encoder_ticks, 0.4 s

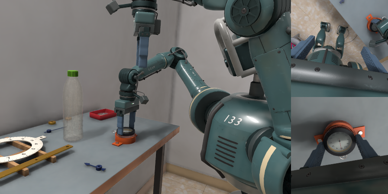R joints -24 134 30 118 -55 71 75, 378 -260 49, 1 1 -100, 54 84 1, 72. L joints 158 -7 -122 56 -15 106 -128, 348 -44 318, 0 0 -100, 0 -100 0, 110. Torso joints 397. Base. Camera 391 535 330, -10 -98 -18, -99 9 6
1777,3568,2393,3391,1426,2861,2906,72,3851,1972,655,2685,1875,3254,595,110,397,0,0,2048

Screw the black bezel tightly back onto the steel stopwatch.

1771,3585,2390,3386,1428,2858,3465,62,3849,1971,654,2682,1875,3256,594,110,396,0,0,2048
